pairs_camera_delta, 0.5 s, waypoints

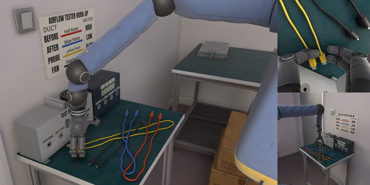R -248 249 1078, -6 92 39, 10 40 -91, 19, tips 0 -23 159, 15 18 160, -15 18 160. Camera 685, 1 -91 -42

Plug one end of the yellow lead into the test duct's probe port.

position x=+0 y=+1 z=+0 rotation rx=-0.3 ry=+0.0 rz=-0.3 grip=-6 thumb thumb_x=+0 thumb_y=+0 thumb_z=+0 index index_x=+0 index_y=-9 index_z=+0 middle middle_x=+0 middle_y=-1 middle_z=-1
